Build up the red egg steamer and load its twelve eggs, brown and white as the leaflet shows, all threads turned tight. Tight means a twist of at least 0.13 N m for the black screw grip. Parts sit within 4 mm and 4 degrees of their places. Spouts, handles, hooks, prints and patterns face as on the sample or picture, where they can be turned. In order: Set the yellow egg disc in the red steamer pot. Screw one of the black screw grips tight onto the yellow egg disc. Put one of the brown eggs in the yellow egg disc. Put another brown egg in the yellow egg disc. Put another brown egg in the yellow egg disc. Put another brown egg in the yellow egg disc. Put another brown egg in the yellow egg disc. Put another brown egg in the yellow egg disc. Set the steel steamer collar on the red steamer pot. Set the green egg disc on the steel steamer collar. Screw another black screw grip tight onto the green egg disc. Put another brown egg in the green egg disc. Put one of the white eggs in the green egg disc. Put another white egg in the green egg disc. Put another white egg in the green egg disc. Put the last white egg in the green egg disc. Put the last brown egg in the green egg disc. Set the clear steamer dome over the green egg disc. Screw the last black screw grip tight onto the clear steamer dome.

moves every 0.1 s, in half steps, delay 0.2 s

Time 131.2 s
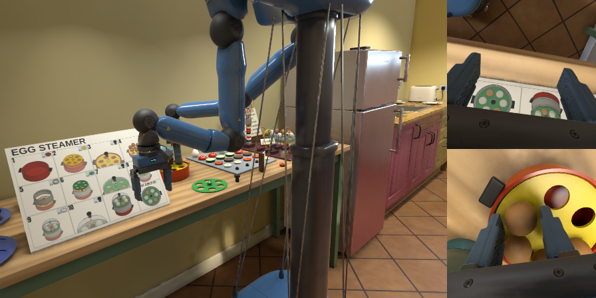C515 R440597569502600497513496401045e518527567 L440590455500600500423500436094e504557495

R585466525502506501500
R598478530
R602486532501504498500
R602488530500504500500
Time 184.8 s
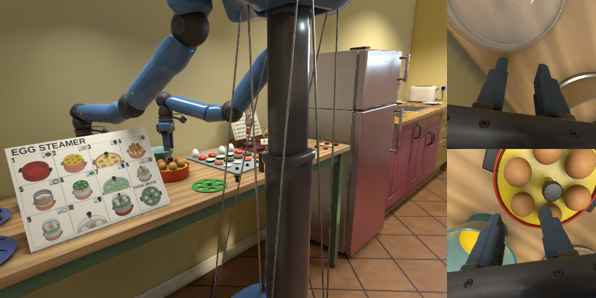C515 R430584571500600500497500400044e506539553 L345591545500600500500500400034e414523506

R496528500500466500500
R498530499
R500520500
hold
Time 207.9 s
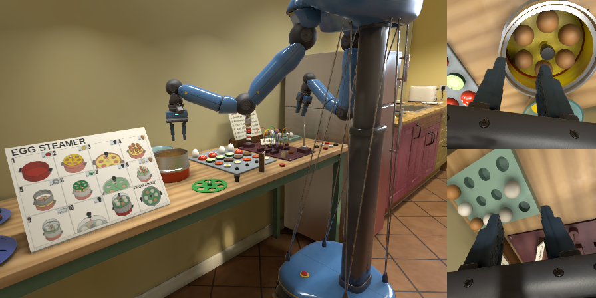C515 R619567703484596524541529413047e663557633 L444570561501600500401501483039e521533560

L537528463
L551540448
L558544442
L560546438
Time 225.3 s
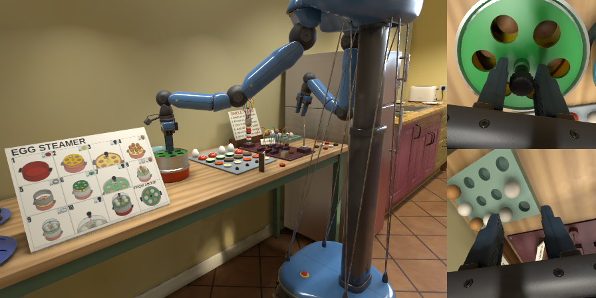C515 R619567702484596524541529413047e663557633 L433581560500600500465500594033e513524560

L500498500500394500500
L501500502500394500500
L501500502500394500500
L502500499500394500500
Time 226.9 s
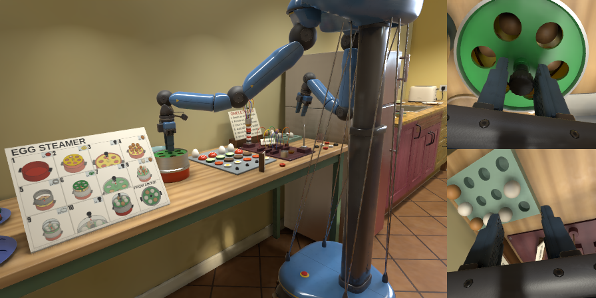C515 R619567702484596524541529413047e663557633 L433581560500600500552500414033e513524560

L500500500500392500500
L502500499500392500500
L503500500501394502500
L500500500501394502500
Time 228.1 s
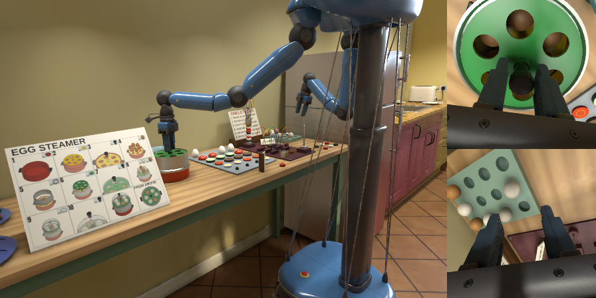C515 R619567702484596524541529413047e663557633 L433581560500600500525500597033e513524560

hold
hold
L503500500
L503502500
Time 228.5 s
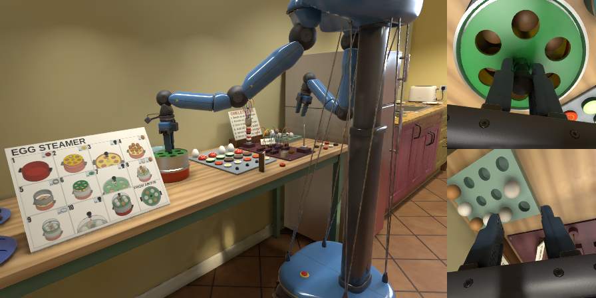C515 R619567702484596524541529413047e663557633 L433581560500600500519500598023e513524560

L503506500
hold
hold
L502506499500532500500
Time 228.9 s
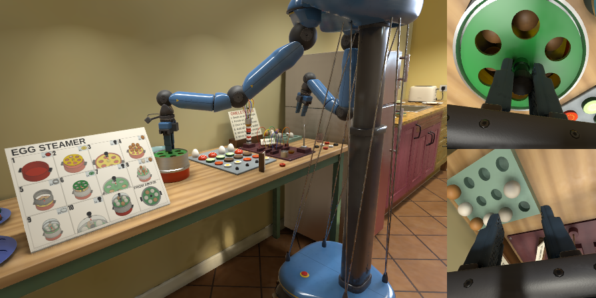C515 R620567702484596524541529413047e663557633 L433581560500600500519500598023e513524560

L502506499500566500500
L500506500500586500500
L500506500500600500500
L500506500500608500500
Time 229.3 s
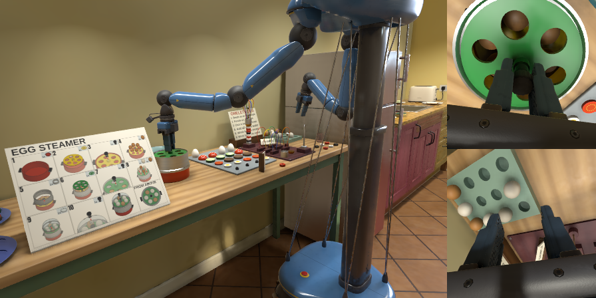C515 R620567703484596524541529413047e663557633 L433581560500600500549500587023e513524560

L500506500500608500500
L500506500500608500500
L500506500500608500500
L500506500500608500500
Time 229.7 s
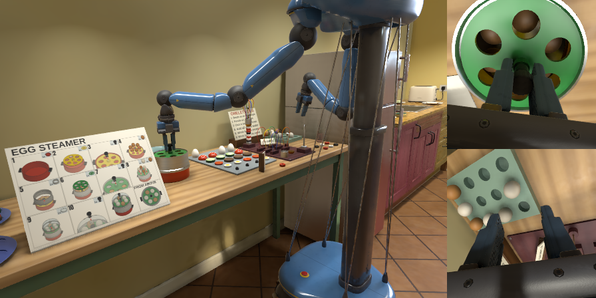C515 R620567702484596524541529413047e663557633 L433581560500600500597500524023e513524560

L499506498500608500500
L499506498500608500500
L499506498500608500500
L499506498500608500500
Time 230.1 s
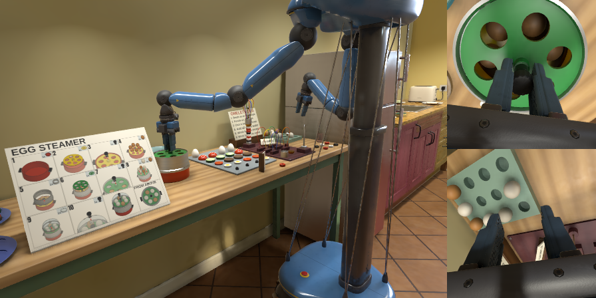C515 R620567702484596524541529413047e663557633 L433581560500600500584500445023e513524560

L499506498500608500500
L499506498500608500500
L499506498498608501500
L499506498498608501500
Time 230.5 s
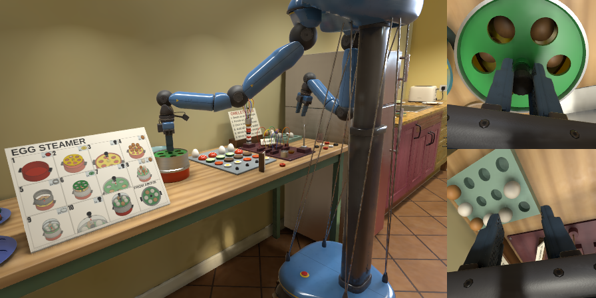C515 R620567703484596524541529413047e663557633 L433581560500600500517500401023e513524560

L499506498500608500500
L499506498500608500500
L499506498500608500500
L499506498500608500500
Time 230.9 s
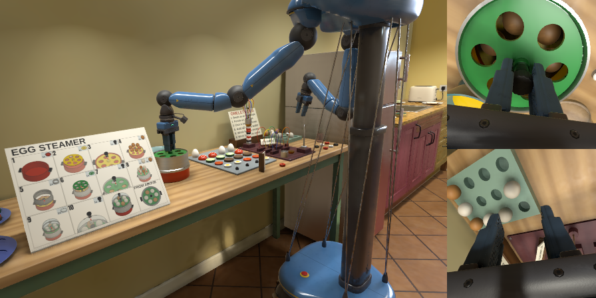C515 R620567703484596524541529413047e663557633 L433581560500600500439500421023e513524560

L499506498500608500500
L499506498500608500500
L499506498500608500500
L499506498500608500500
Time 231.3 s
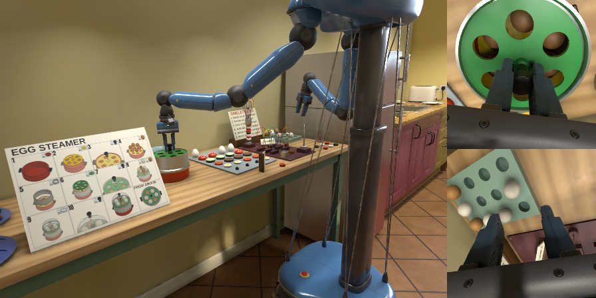C515 R620567703484596524541529413047e663557633 L433582560500600500400500490023e513524560

L499506498500608500500
L499506498500608500500
L499508498500606500500
L499508498500594500500
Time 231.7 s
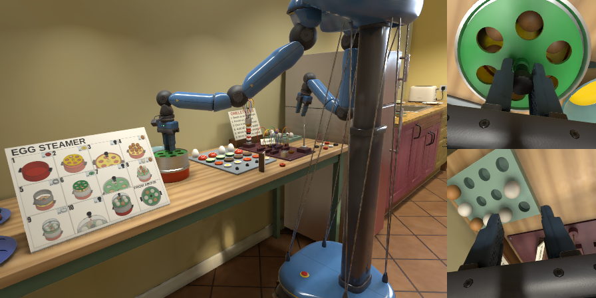C515 R620567703484596524541529413047e663557633 L433582560500600500425500567023e513524560

L499506498500576500500
L497504497500544500500
L497502497500514500510
hold
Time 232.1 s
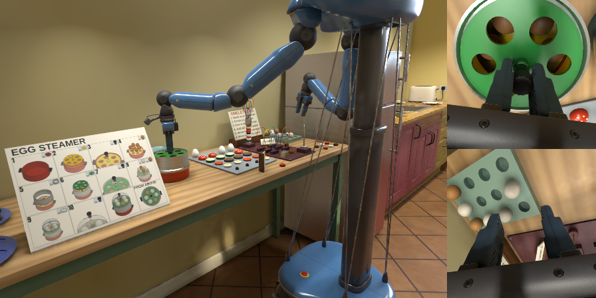C515 R620567703484596524541529413047e663557633 L433582560500600500479500598023e513524560

hold
L500500500
hold
hold
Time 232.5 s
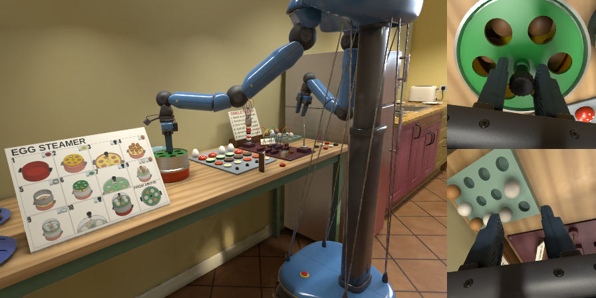C515 R619567702484596524541529413047e663557633 L433582560500600500482500598033e513524560

hold
L500500500
L500500500500496500500
L500500500500468500500
L500500500500436500500
L500500500500412500500
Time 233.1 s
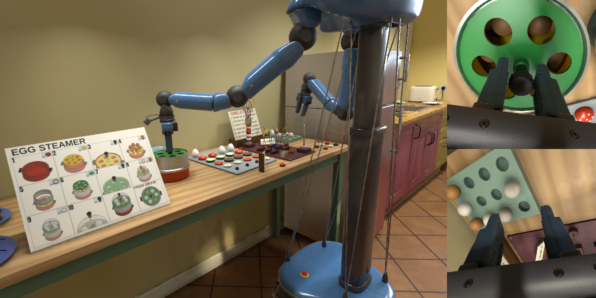C515 R619567702484596524541529413047e663557633 L433582560500600500480500598033e513524560

L500498500500398500500
L502498499500392500500
L502500499500390500500
L500500500500390500500
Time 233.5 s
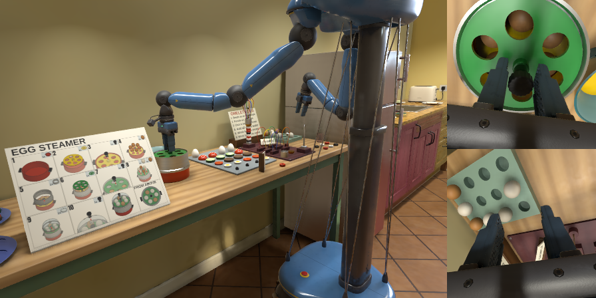C515 R619567702484596524541529413047e663557633 L433582560500600500426500568033e513524560

L500500500500392500500
L500500500500390500500
L500500500500390500500
L500498500500390500500
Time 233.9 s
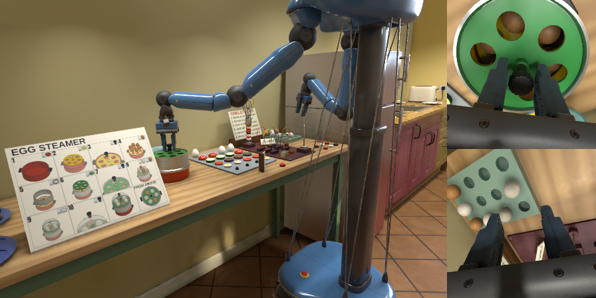C515 R619567702484596524541529413047e663557633 L433582560500600500400500500033e513524560

L500498500500390500500
L500500500500390500500
L500500500500392500500
L500500500500392500500
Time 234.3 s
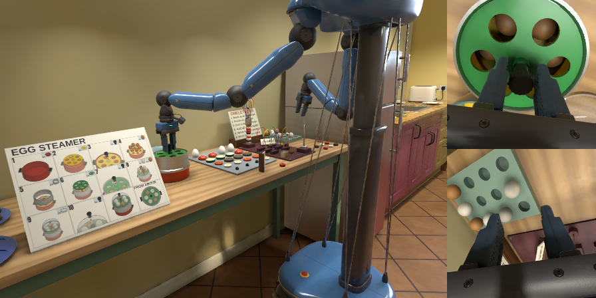C515 R619567702484596524541529413047e663557633 L433582560500600500434500425033e513524560

L502498499500390500500
L503498500500390500500
L500500500500390500500
L500500500500390500500
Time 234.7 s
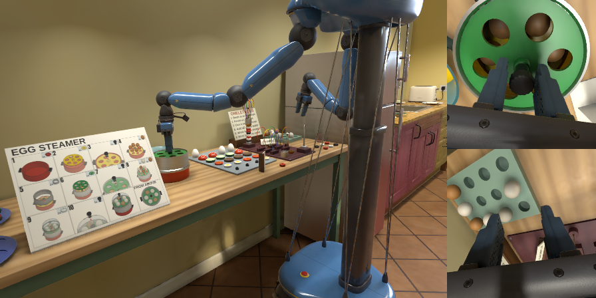C515 R619567702484596524541529413047e663557633 L433582560500600500522500402033e513524560

L500500500501390502500
L500500500501390502500
L500498500500392500500
L500498500500392500500
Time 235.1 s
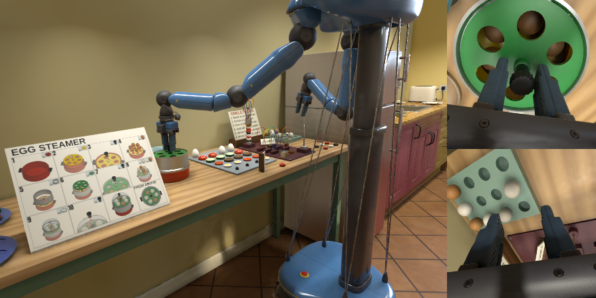C515 R619567702484596524541529413047e663557633 L433582560500600500582500443033e513524560

L500500500500390500500
L502500499500390500500
L500498500500392500500
L500500500500404500500
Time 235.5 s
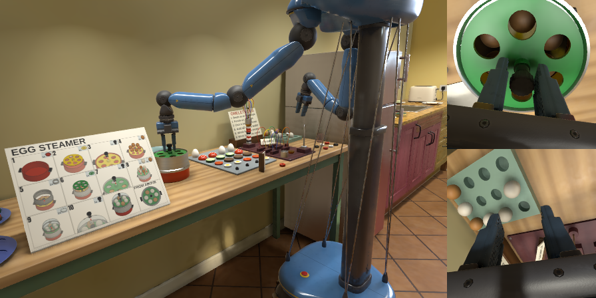C515 R619567702484596524541529413047e663557633 L433582560500600500594500534033e513524560

L500500500500424500467
L502500499500456500500
hold
hold
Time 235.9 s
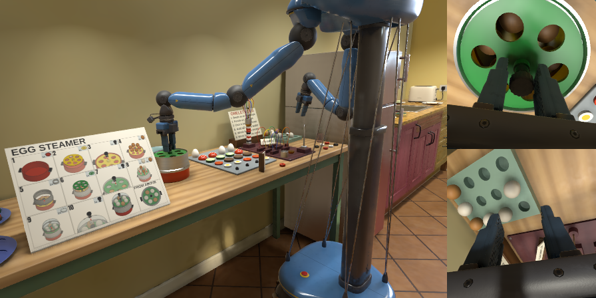C515 R619567702484596524541529413047e663557633 L433582560500600500549500587033e513524560

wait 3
L501502502
L501506502
hold
hold
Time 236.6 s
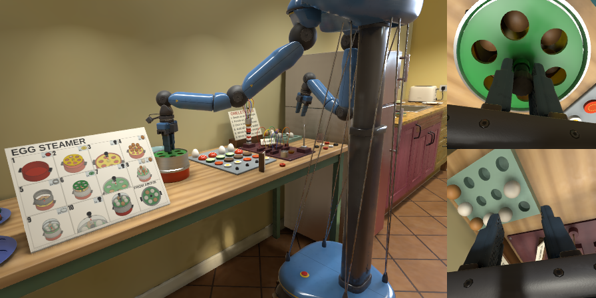C515 R619567702484596524541529413047e663557633 L433582560500600500543500590023e513524560

hold
L501506502500532500500
L501506502500566500500
L501506502500590500500
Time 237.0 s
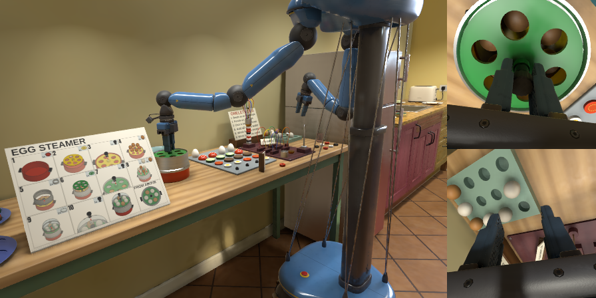C515 R620567702484596524541529413047e663557633 L433582560500600500546500589023e513524560

L501506502500604500500
L500506500500610500500
L500506500500612500500
L500506500500612500500
